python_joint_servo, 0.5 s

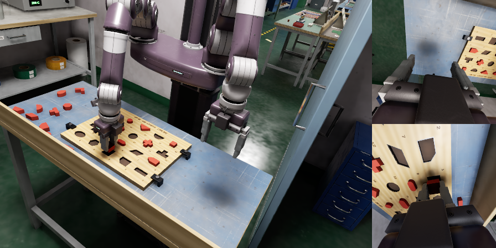R joints -28 66 3 90 -8 26 -55, 434 -3 55, -4 -9 -99, 100 1 -5, 29. L joints 32 27 10 112 0 30 -32, 372 381 235, 1 0 -100, 0 -100 0, 94. Torso joints 796. Base. Camera 953 564 682, -74 -38 -55, -54 83 15
right.servo_j([-0.493, 1.150, 0.056, 1.573, -0.140, 0.447, -0.958])
right.gripper.move(0.029)
left.servo_j([0.554, 0.470, 0.183, 1.960, 0.006, 0.520, -0.559])
left.gripper.move(0.094)
torso.move(0.796)
base.move(0.000, 0.000, 0.000)

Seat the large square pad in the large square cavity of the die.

right.servo_j([-0.493, 1.197, 0.056, 1.529, -0.141, 0.448, -0.957])
right.gripper.move(0.000)
